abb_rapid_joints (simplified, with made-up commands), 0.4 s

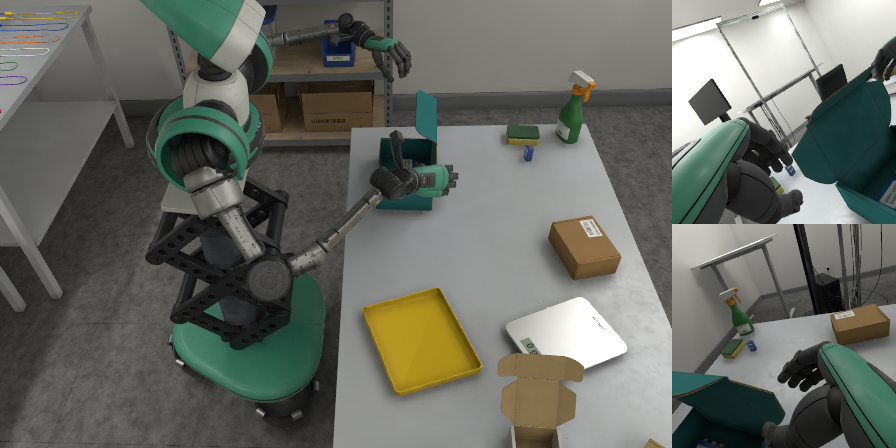R joints 36 35 -28 110 56 -52 58, 557 -40 954, 3 82 -57, 100 -3 1, 48, tips 15 16 124, 21 77 125, 4 80 125, -12 83 122, -28 78 109. L joints -23 61 38 108 -56 47 130, 476 376 978, 41 -44 -80, -70 40 -59, 28, tips 15 -25 125, 21 -68 125, 4 -68 126, -13 -69 121, -27 -71 109. Torso joints 225. Base. Camera 440 -1217 1917, -8 71 -70, 100 5 -6
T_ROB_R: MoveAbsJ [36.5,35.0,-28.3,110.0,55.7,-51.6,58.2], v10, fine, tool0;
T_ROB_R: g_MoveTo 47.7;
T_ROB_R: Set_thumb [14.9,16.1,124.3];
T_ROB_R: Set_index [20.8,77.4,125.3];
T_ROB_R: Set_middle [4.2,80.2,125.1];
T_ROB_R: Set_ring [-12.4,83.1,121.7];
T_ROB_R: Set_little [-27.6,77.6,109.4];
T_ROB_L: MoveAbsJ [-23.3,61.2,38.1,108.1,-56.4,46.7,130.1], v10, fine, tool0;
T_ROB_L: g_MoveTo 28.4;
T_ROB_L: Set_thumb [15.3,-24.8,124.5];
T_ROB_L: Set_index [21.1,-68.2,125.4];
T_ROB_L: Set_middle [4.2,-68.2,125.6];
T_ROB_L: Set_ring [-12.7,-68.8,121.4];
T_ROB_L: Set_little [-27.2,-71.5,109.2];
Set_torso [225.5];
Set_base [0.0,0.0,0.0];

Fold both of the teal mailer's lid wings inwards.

T_ROB_R: MoveAbsJ [36.4,33.9,-27.5,108.3,55.5,-50.2,59.3], v30, fine, tool0;
T_ROB_R: g_MoveTo 31.3;
T_ROB_R: Set_thumb [14.9,23.8,124.3];
T_ROB_R: Set_index [20.8,69.1,125.3];
T_ROB_R: Set_middle [4.2,68.6,125.1];
T_ROB_R: Set_ring [-12.4,70.6,121.7];
T_ROB_R: Set_little [-27.5,70.8,109.4];
T_ROB_L: MoveAbsJ [-23.2,61.2,38.0,108.1,-56.3,46.7,130.0], v10, fine, tool0;
T_ROB_L: g_MoveTo 28.3;
T_ROB_L: Set_ring [-12.7,-69.3,121.5];
T_ROB_L: Set_little [-27.0,-71.3,109.6];
Set_base [0.1,-0.2,0.0];
